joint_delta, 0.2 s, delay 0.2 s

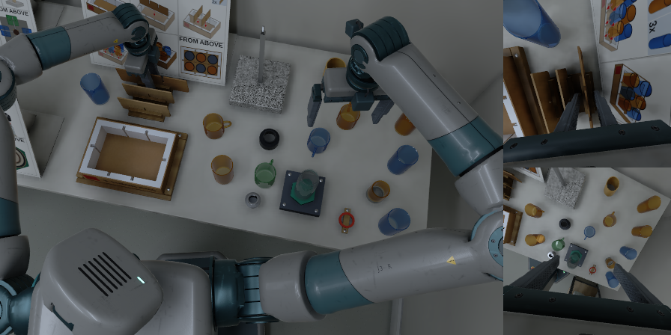R joints 0 127 17 114 130 -88 29, 415 -438 330, 0 0 -100, 0 -100 0, 128. L joints 102 10 -115 72 -71 73 -48, 700 31 44, 0 0 -100, 97 -25 0, 34. Torso joints 603. Base. Camera 35 -215 1150, 32 -3 -95, -5 -100 1

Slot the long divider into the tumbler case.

L499503502500501498498466 B500500500
